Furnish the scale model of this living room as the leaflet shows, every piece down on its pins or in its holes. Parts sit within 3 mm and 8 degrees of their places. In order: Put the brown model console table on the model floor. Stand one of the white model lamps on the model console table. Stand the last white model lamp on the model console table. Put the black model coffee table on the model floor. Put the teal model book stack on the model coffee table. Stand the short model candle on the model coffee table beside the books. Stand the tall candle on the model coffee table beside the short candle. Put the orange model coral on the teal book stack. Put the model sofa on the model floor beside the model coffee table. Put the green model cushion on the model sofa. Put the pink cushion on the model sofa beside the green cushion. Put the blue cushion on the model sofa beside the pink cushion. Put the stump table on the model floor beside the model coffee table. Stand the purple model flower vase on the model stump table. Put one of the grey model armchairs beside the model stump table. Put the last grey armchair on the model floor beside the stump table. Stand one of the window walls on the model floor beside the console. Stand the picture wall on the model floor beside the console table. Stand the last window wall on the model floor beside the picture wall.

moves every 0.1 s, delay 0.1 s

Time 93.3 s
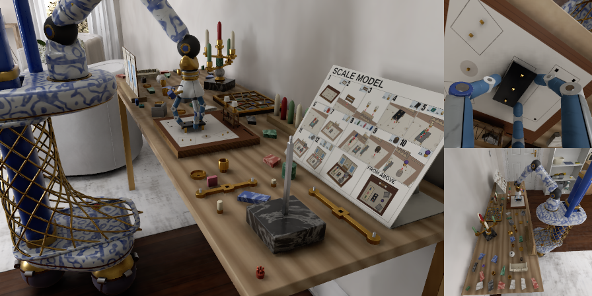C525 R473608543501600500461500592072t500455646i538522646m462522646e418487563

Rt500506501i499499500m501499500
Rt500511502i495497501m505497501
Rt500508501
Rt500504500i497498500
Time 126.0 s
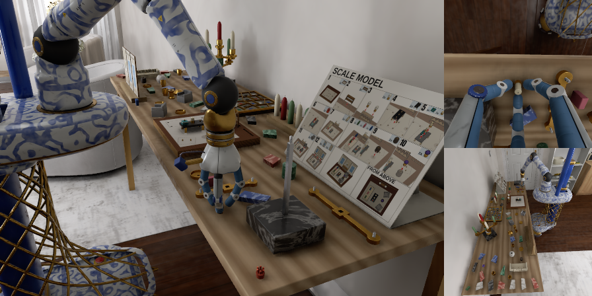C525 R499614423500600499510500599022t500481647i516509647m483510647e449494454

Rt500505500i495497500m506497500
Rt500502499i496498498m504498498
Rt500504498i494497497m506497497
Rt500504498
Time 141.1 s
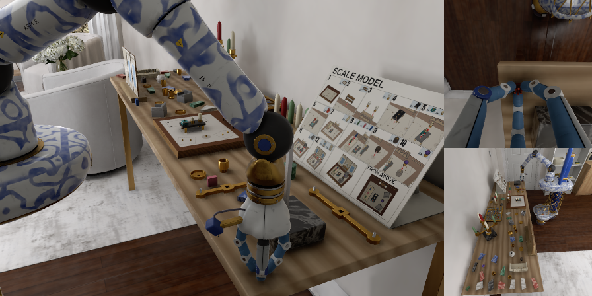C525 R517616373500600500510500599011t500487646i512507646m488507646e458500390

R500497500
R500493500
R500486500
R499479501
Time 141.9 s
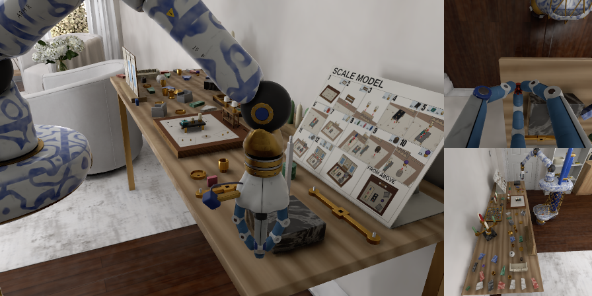C525 R516604376501600499511500599011t500487646i512507646m488507647e453491392

R478490539500505501500
R475493544500506501500
R475495545501506501500e488481528
R475496545501506501500e488484528
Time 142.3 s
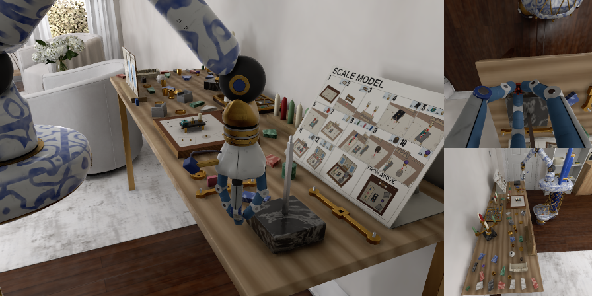C525 R507599392501600500520500598011t500487646i512507646m488507647e448480402

R475496545500507501500
R474495545500507501500
R474495544501507501500
R475496544501506501500
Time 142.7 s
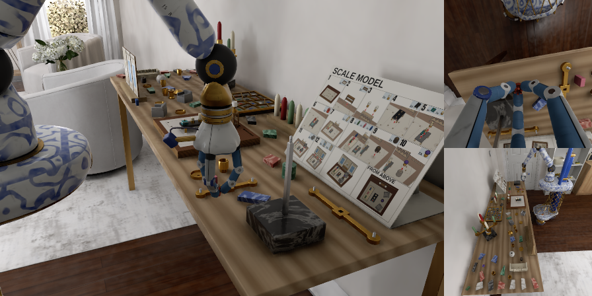C525 R496597413500600500530500595011t500487646i512507646m488507647e442473414

R475496545501506501500
R475495546500507501500
R475495545500507502500
R476496545501506501500
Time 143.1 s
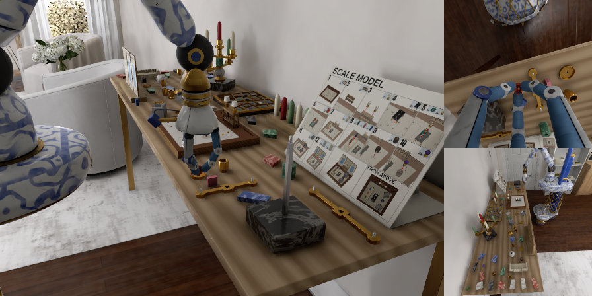C525 R485595433500600501540499592011t500487646i512507646m488507647e435468425

R480496546501506501500
R483497548501507501500
R488498550500507501500i496499499m504497498
R491498551500506501500
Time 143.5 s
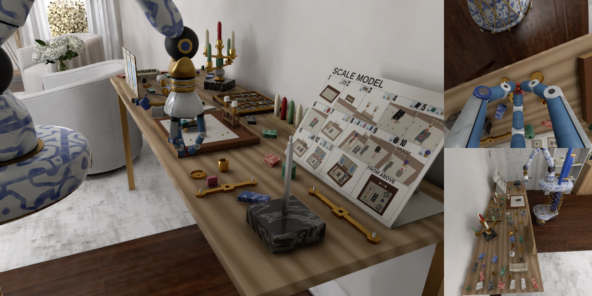C525 R476593455499600502549499587011t500487646i512507646m488507647e430467434

R493498551501506501500
R494499551501507500500
R495499551501507500500
R495499551501506501500
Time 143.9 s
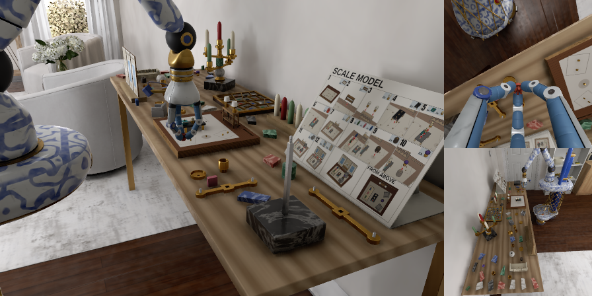C525 R472593478498600502558500582011t500487646i512508647m488506647e428470446

R494499552501506501500
R494499552501507500500i497497498
R494498551500507500500
R494498551500506500500
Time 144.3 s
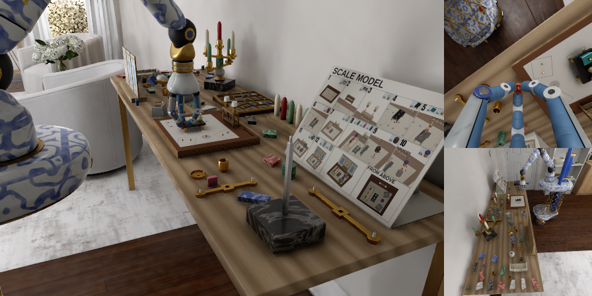C525 R470592501497600502566500575011t500487646i512507647m488506647e427476458

R494499552501506500500
R495500551501507500500
R495502546501506500500
R495505540501505500500
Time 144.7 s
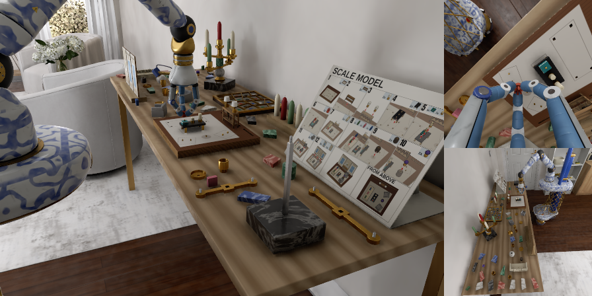C525 R468592524497600502573501568011t500487646i512507646m488506647e426486470

R497508529501504500500
R498511518501502500500
R499511509501501500500
R500508503m505499498
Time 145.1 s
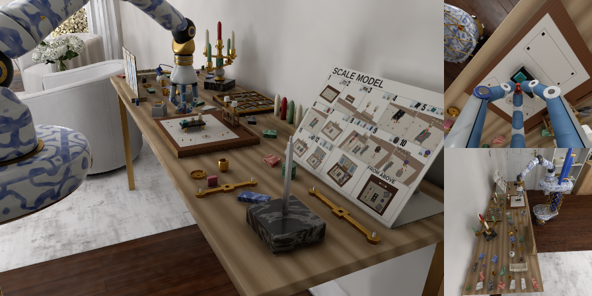C525 R467595538496600503577501564011t500487646i512507646m488506647e426496477

R501504500
hold
hold
hold
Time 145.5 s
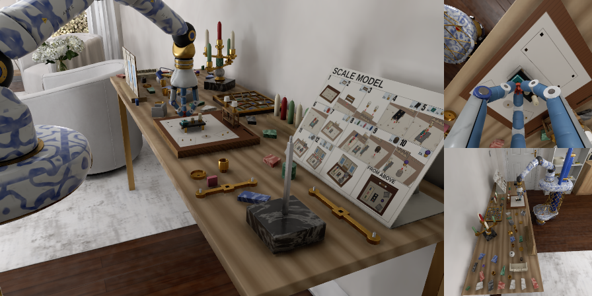C525 R467598539496600503577501563011t500487646i512507646m489507647e427498478

R500502499
R500505499
R500506499
R500506499
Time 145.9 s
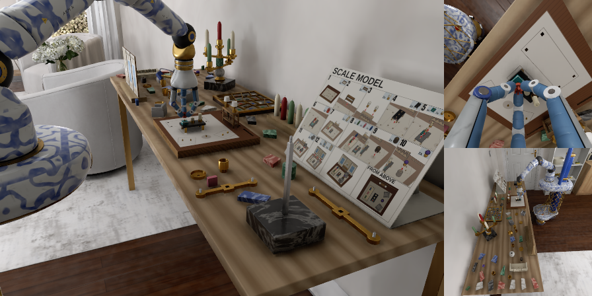C525 R467599539496600503577501563011t500487646i512507646m489507646e427498478

R500505499m504497498
R500504499
hold
hold
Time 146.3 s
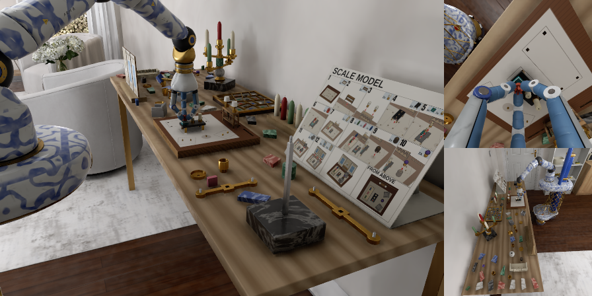C525 R467601538496600503577501563011t500487646i512507646m489507646e427499479

R500500500
hold
Rt500502499i497498499m503498498
Rt500501500i499499500m501499500
Rt500499500i501500500m499500500
Rt500499500i501501500m499501500
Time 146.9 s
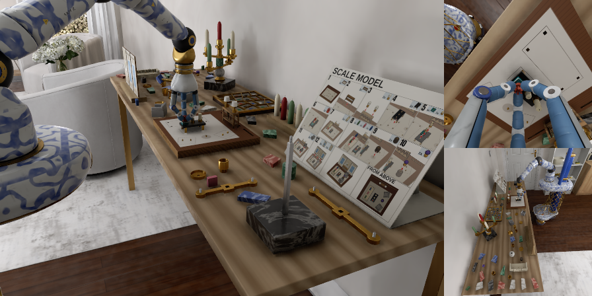C525 R467601538496600503577501563012t500487647i513507647m488507647e427499479

Rt500498500i502501500m498501500
Rt500497500i502502500m498502500
Rt500497500i502501500m497502500
Rt500497500i502501500
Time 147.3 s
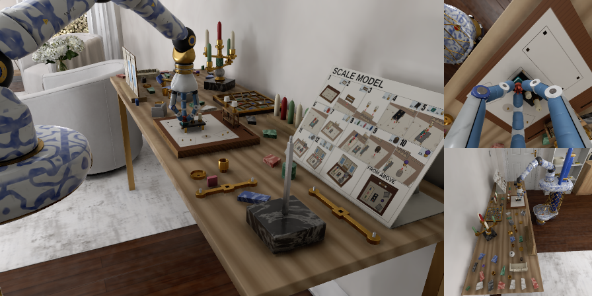C525 R467601538496600503577501563016t500484647i514508647m486508647e427499479

hold
hold
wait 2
R500495500t500495500i505503500m495502500
R500490500t500489500i509506500m490505500
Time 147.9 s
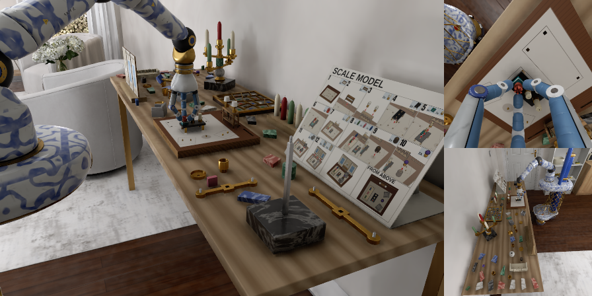C525 R467601538496600503577501563021t500482647i516509647m484509647e427499479

R500481500t500484500i514508500m486508500
R499474500500499500500t500482500i516509500m484509500
R499477500499497500500t500482500i517509500m484510500
R500484500499496499500t500482500i517510500m483510500
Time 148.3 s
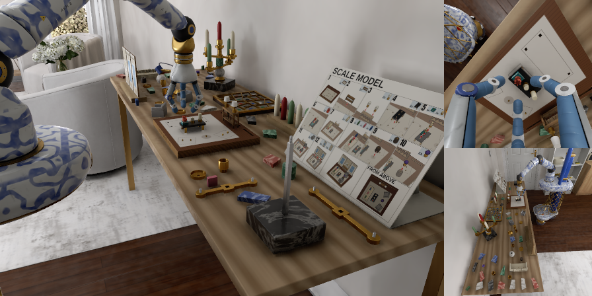C525 R467592538497600503577500564055t500464647i530517647m470517647e426495477

R501492500500497499500t500483500i516509500m484509500
hold
hold
hold
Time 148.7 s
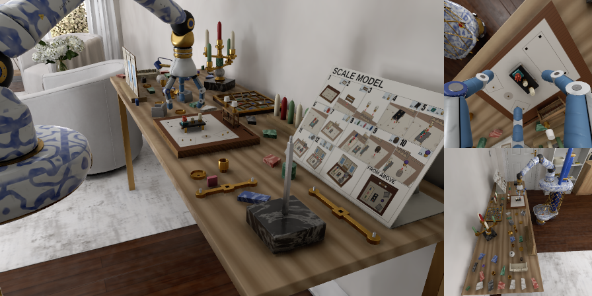C525 R467589538497600503574500567093t500445647i547527647m453527647e425493476

hold
B500502500
B501505500
B501509500
B502512500
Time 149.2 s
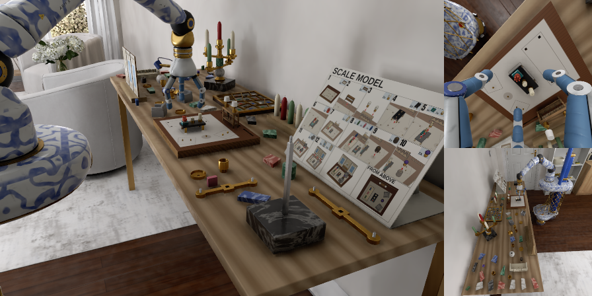C525 R467589539497600503574500567096t500444647i548528647m452528647e425493477

B502516500
B503519500
B503523500
B504526500
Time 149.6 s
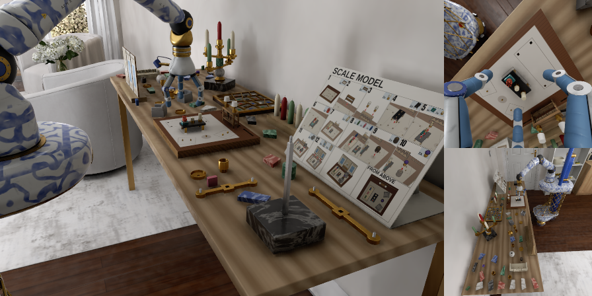C525 R465589546497600503574500567096t500444647i548528647m452528647e423493484

B504529500
B505532500
B505535500
B506538500
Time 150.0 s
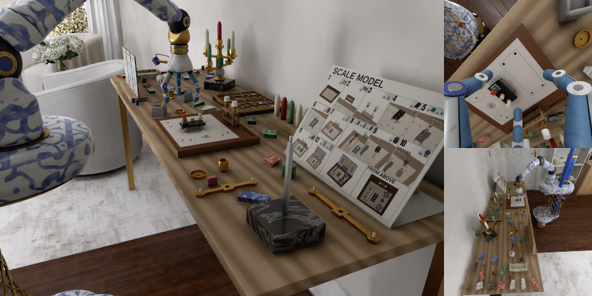C525 R461589558497600503574500567096t500444647i549528647m452528647e420493496

B506540500
B506543500
B506546500
B507548501
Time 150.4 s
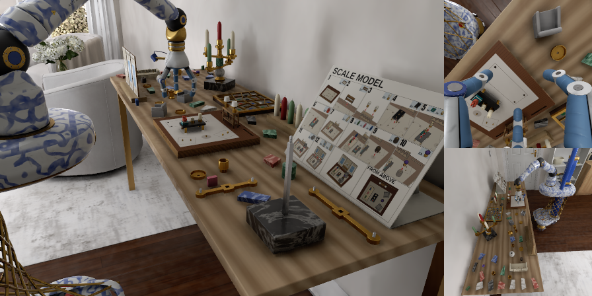C525 R457589576497600503574500567096t500444647i549528647m452528647e415493514

B507549501
B508551500
B508553500
B508555500
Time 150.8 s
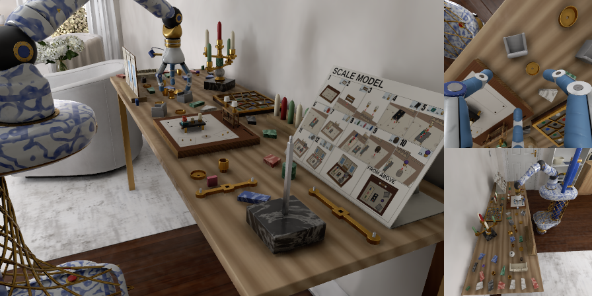C525 R451589597497600503574500567096t500444647i549528647m452528647e409493535

B508556500
B508556500
B508557500
B508557500
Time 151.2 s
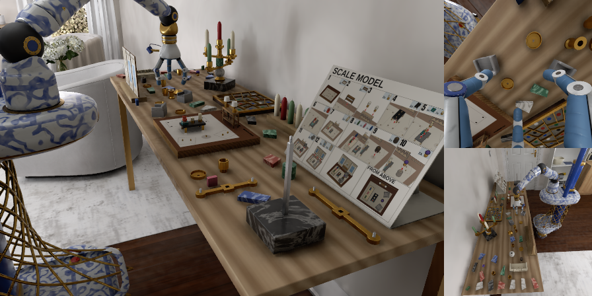C525 R444589622497600503574500567096t500444647i549528647m452528647e403493560

B508558500
B508558500
B509557500
B509557500
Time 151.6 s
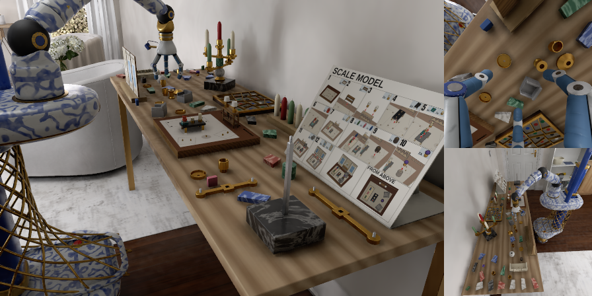C525 R437589647497600503574500567096t500444647i549528647m452528647e396493585

B508557500
B508556501
B508555501
R500500500 B508554500
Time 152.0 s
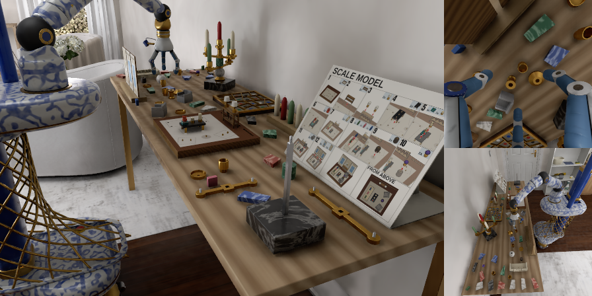C525 R430589672497600503574500567096t500444647i549528647m452528647e389493610

B507551500
B507550500
B507548500
B507546500
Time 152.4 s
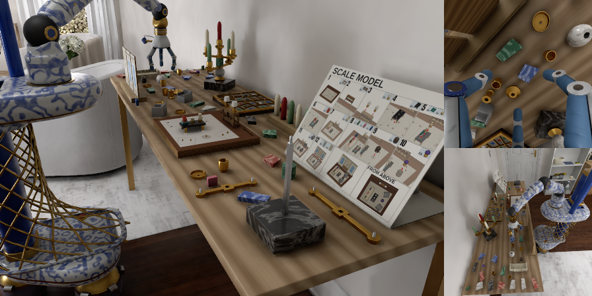C525 R424589695497600503574500567096t500444647i549528647m452528647e383493633

B505546502
B506544501
B507541500
B506536499
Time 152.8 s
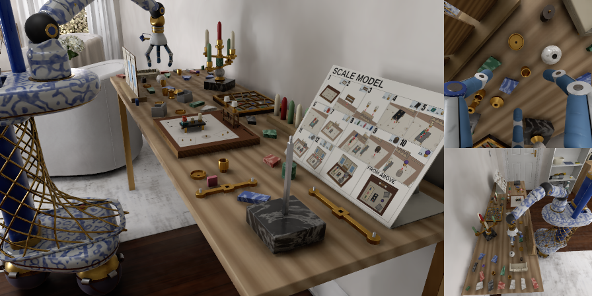C525 R418589714497600502574500567096t500444647i549528647m452528647e378498655

B504532499
B504529500
B504526500
R503501503 B504524500
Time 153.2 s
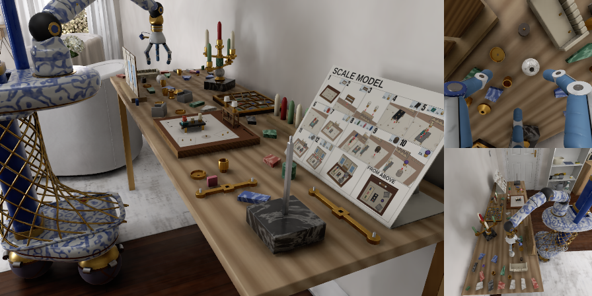C525 R414589729497600503574500567096t500444647i549528647m452528647e374498670

B503521500
B502517500
B502514500
B502512497
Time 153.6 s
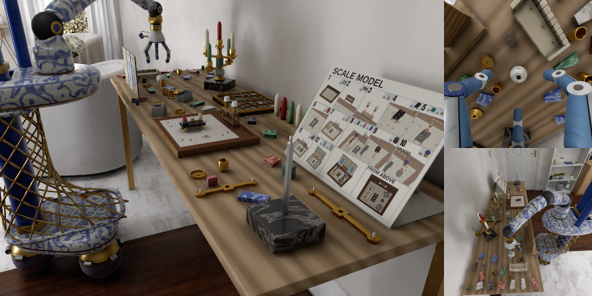C525 R412589738497600503574500568096t500444647i549528647m452528647e371498679

B501509497
B500505499
hold
hold
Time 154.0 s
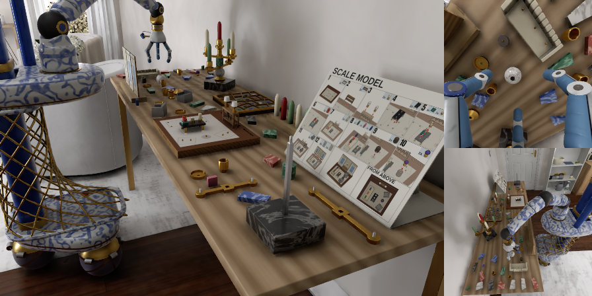C525 R412589742497600503574500567096t500444647i549528647m451528647e369495682

hold
hold
hold
R492504505500498499500
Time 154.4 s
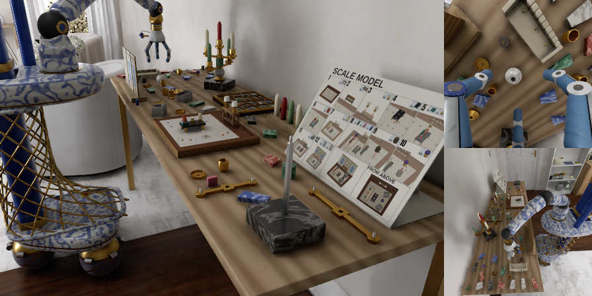C525 R412589741497600503574500567096t500444647i549528647m451528647e368494681

R485508510500496499500
R477513516499494499500
R470518521499493499500
R467520522499492498500
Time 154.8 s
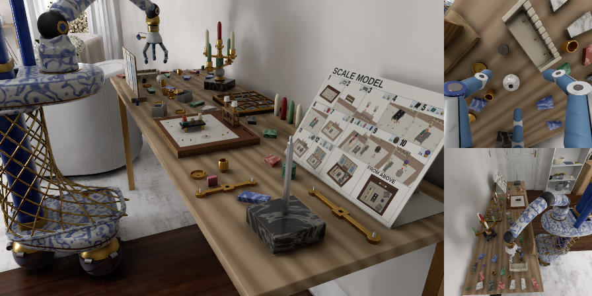C525 R406592745498600502570500571096t500444647i549528647m451528647e366496684

R468518522499491498500
R475515518499493499500
R483511512500496499500
R491505507
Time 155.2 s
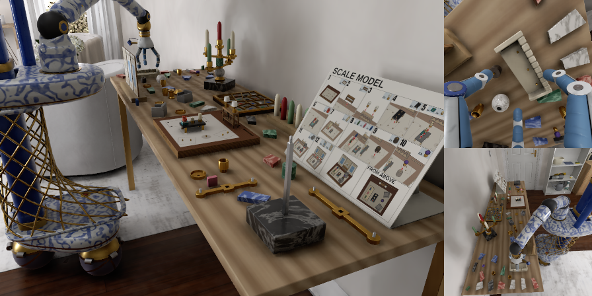C525 R393599754500600500561500579096t500444647i549528647m451528647e360503690

R496502503500499500500
hold
hold
R500501502500498500500
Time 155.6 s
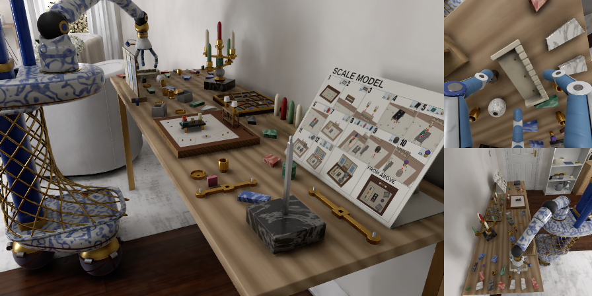C525 R391600756501600500559499580096t500444647i549528647m451528647e359504691

R500501502500496500500
R499501503500492500500
R498501504500488500500
R498502504500486500500
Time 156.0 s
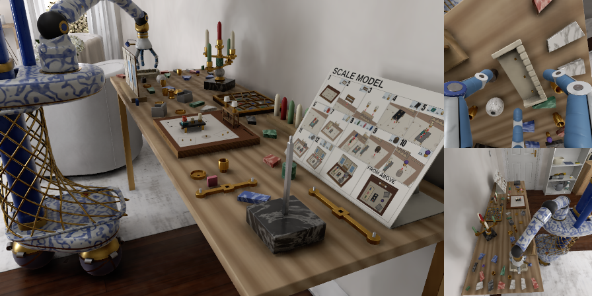C525 R391600756501600501554499584096t500444647i549528647m451528647e359504691

R499502504500484500500
R499502505500483500500
R499502505500482500500
R498502505500482500500
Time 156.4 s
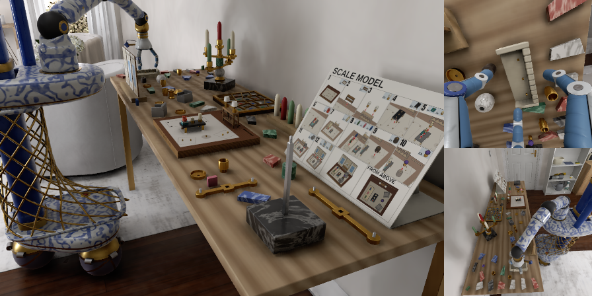C525 R390601757501600501532499595096t500444647i549528647m451528647e360505691

R498502505500483500500
R498502505499483500500
R499502505499482500500
R498502505500483500500
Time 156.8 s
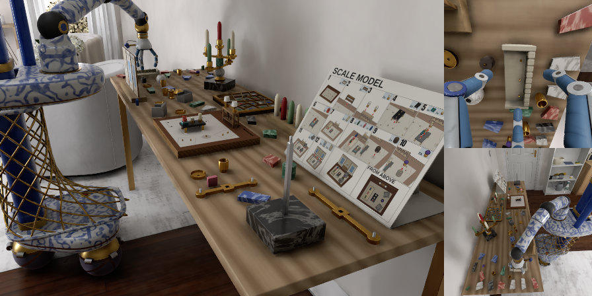C525 R390601759500600500505500600096t500444647i549528647m451528647e362508692

R498502504500483500500
R498502505500483500500
R498503505500484500500
R499506505500486500500
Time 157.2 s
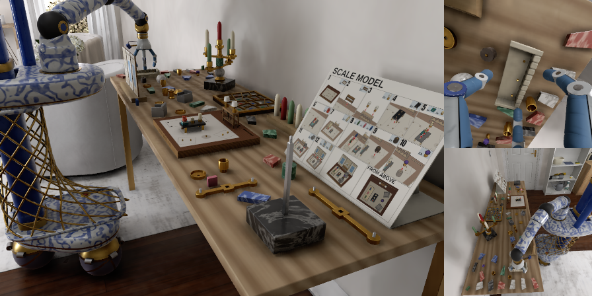C525 R389601760500600500477500597096t500444647i549528647m451528647e363509692

R499510504500490500500
R500515503500494500500
R500518503500497500500
R499518502
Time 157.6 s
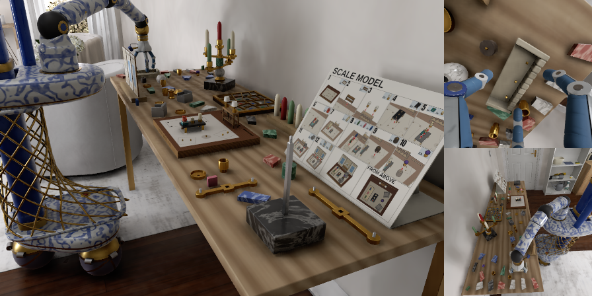C525 R389605761500600500462500592096t500444647i549528647m451528647e364513693

R499516502
R499512502
R500508502
R500504502
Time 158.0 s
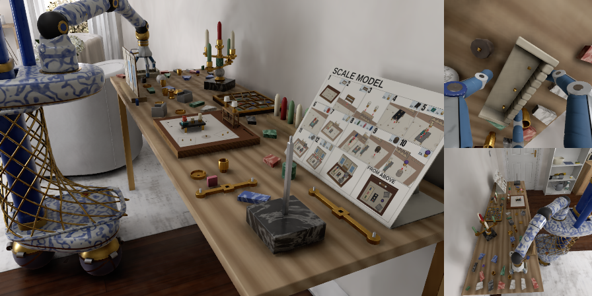C525 R389612761500600500461500592096t500444647i549528647m451528647e364517694

hold
hold
Rt500506500i496498500m505498500
Rt500511500i491495500m509495500
Rt500503500i497498500m503498500
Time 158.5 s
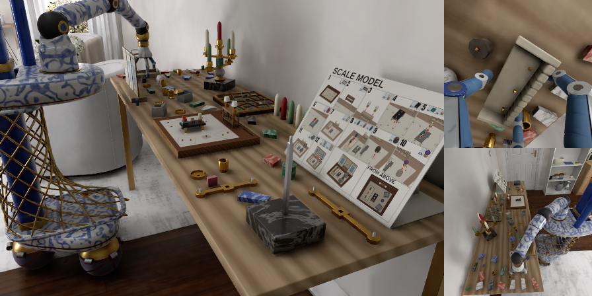C525 R389613761500600500461500592095t500445647i548528647m452527647e364518694

Rt500504500i494497500m505497500
Rt500503500i498499500
Rt500501500m502499500
Rt500504499i495497499m505497499
hold
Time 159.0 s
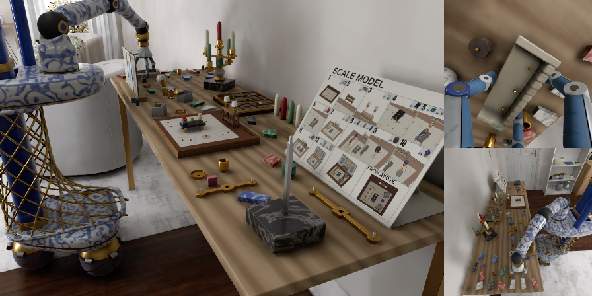C525 R389613761500600500461500592080t500452647i542524647m459524647e364518694

Rt500505499i495497499m505496499
Rt500506500i496497500m504497500
Ri497497500m503497500
Rt500505500
Ri498496500m502496500
R499500501
R499498501
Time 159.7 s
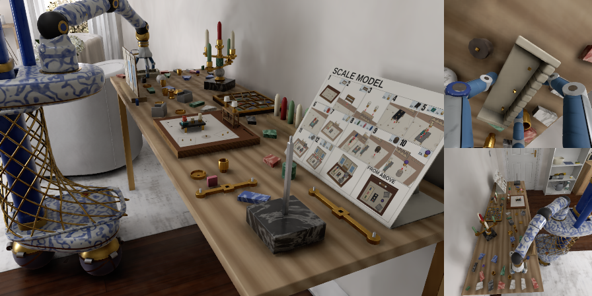C525 R389613761500600500461500592075t500453647i538523647m462523646e364517694

R500491502
R500482502
R501475498i499496499
R503471493
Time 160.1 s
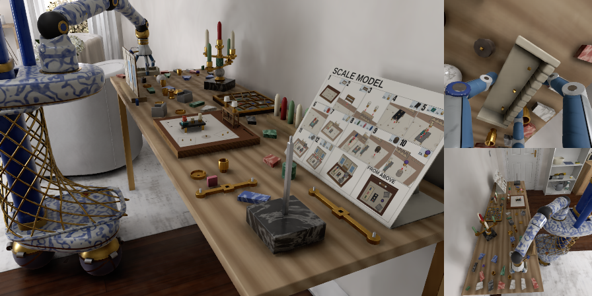C525 R389608761500600500461500592075t500453647i538523647m462523647e364514693

R506473484
R511478473
R515485464i499496500m501496499
R517490457
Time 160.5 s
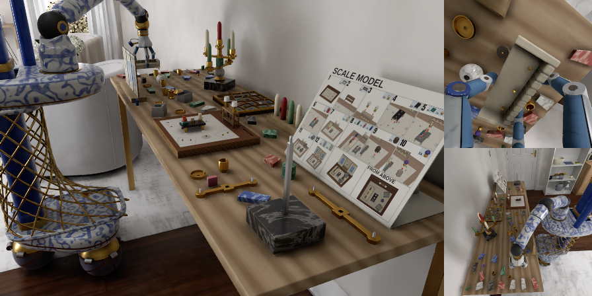C525 R392596753500600501461499592075t500452647i538523646m462523647e366500686

R519492453
R519492452
R519492452
R519493452
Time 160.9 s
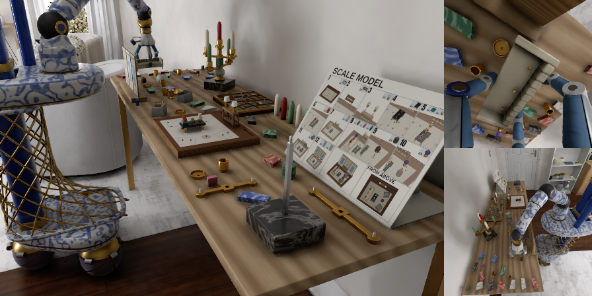C525 R400592732500600501461499592075t500452647i538522647m462523646e370485673

R519493453
R519493453
R519493453
R519492452
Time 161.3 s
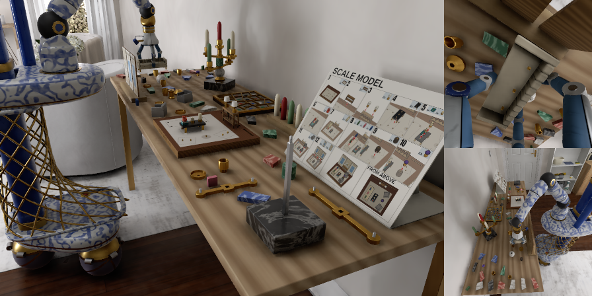C525 R409589711500600501461499592075t500452647i538522647m462523646e372476660

R519492452
R519492452
R519493453e504490470
R519493453
